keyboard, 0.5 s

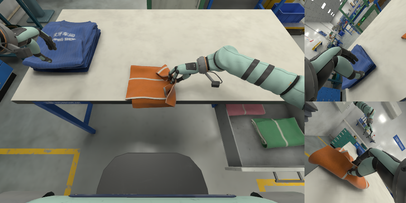R 87 444 325, -46 89 0, -89 -46 0, 4, tips 13 26 106, 21 41 105, 2 43 107. L -331 296 326, 0 99 17, 0 17 -99, 35, tips 13 -15 105, 17 -63 106, 3 -63 106. Base. Head 0 53. Camera 1298, 0 89 45, 100 0 0

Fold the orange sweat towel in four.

R> d12 f18 j5 x4
